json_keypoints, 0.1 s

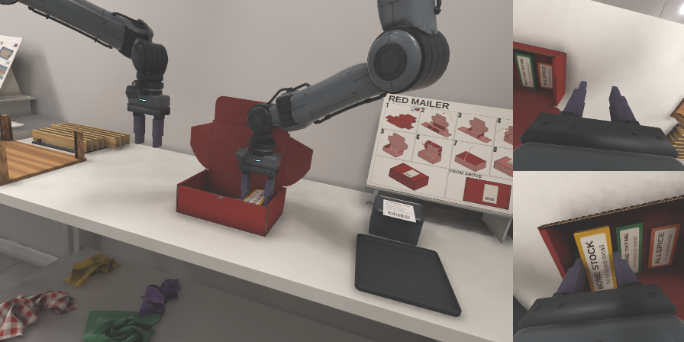R 210 -77 63, 0 -1 -100, 3 100 -1, 52. L 169 223 169, 0 0 -100, 0 100 0, 43. Base. Camera -574 -298 398, 91 27 -31, 31 -94 11
{"right": {"points": [209.3, -76.2, 183.0, 208.7, -112.8, 63.2, 210.9, -41.1, 62.8]}, "left": {"points": [168.8, 222.3, 289.1, 168.9, 254.0, 169.2, 168.6, 191.3, 169.0]}, "base": [0.0, 0.0, 0.000]}

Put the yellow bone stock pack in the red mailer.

{"right": {"points": [210.0, -77.1, 156.0, 209.7, -108.6, 36.1, 211.7, -46.2, 35.9]}, "left": {"points": [168.8, 222.3, 289.1, 168.8, 253.9, 169.2, 168.5, 191.2, 169.1]}, "base": [0.0, 0.2, 0.000]}
